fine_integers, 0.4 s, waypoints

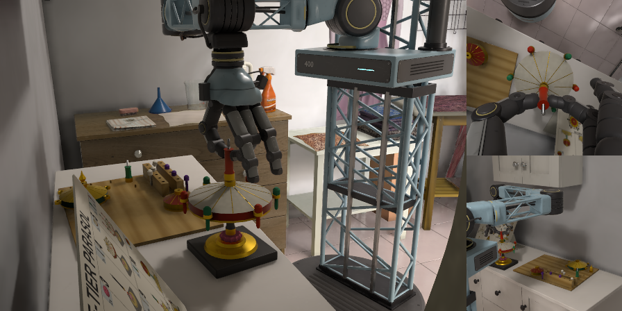R 691 222 1012, 0 1 -100, -6 100 1, 11, tips 0 -20 157, 30 95 176, 0 15 159, -30 95 176. Base. Camera 1204 898 1283, -58 -76 -30, -79 61 -2
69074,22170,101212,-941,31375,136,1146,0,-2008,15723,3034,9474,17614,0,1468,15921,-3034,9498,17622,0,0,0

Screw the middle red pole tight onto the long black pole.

69252,22262,101125,8711,30173,73,0,0,-1594,15531,3034,9458,17624,0,625,15526,-3034,9489,17629,-5,0,0
